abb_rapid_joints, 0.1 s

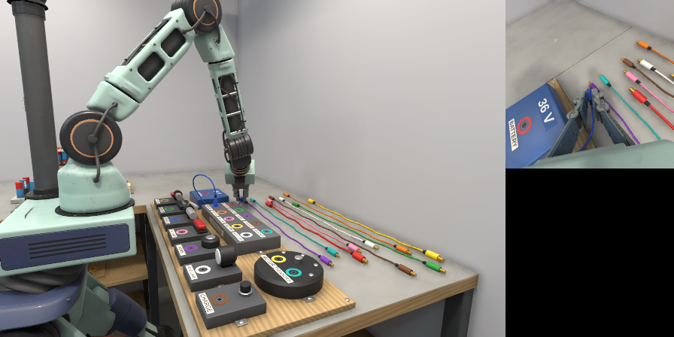R joints -7 35 11 127 109 30 23, 472 285 24, 28 64 -71, 92 -40 0, 11. Torso joints 302. Base. Camera 86 -690 309, 40 90 -17, 92 -40 1
MoveAbsJ [-6.6,34.6,10.6,126.6,109.0,29.9,23.2], vmax, fine, tool0;
g_MoveTo 10.7;
Set_torso [301.5];
Set_base [0.0,0.0,0.0];

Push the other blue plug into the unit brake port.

MoveAbsJ [-5.9,25.2,12.0,128.1,95.5,25.1,37.4], vmax, fine, tool0;
g_MoveTo 0.0;
